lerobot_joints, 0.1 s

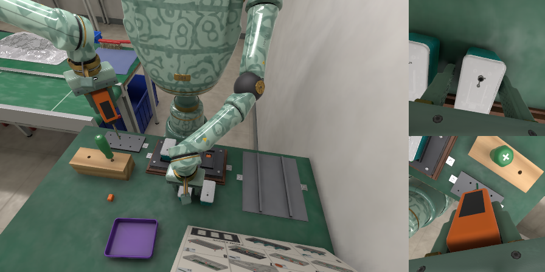R joints 98 56 -114 136 -128 89 16, 309 -219 248, 1 0 -100, 62 -78 1, 42. L joints 43 0 -56 54 63 -97 65, 465 36 24, -1 0 -100, -13 -99 0, 60. Torso joints 450. Base. Camera 736 70 636, -64 3 -76, -2 100 5
{"right_j1.pos": 98.3, "right_j2.pos": 56.3, "right_j3.pos": -113.5, "right_j4.pos": 135.9, "right_j5.pos": -128.3, "right_j6.pos": 89.0, "right_j7.pos": 16.1, "right_grip.pos": 38, "left_j1.pos": 42.9, "left_j2.pos": -0.2, "left_j3.pos": -56.4, "left_j4.pos": 53.9, "left_j5.pos": 62.7, "left_j6.pos": -97.1, "left_j7.pos": 64.9, "left_grip.pos": 54, "t1.pos": 450.2, "forward.pos": 0.0, "left.pos": 0.0, "turn_left.pos": 0.0}

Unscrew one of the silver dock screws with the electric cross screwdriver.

{"right_j1.pos": 98.4, "right_j2.pos": 56.3, "right_j3.pos": -113.5, "right_j4.pos": 135.9, "right_j5.pos": -128.3, "right_j6.pos": 89.1, "right_j7.pos": 16.1, "right_grip.pos": 29, "left_j1.pos": 42.9, "left_j2.pos": 0.4, "left_j3.pos": -55.8, "left_j4.pos": 56.3, "left_j5.pos": 63.7, "left_j6.pos": -99.7, "left_j7.pos": 66.5, "left_grip.pos": 54, "t1.pos": 450.3, "forward.pos": -0.1, "left.pos": 0.0, "turn_left.pos": 0.0}
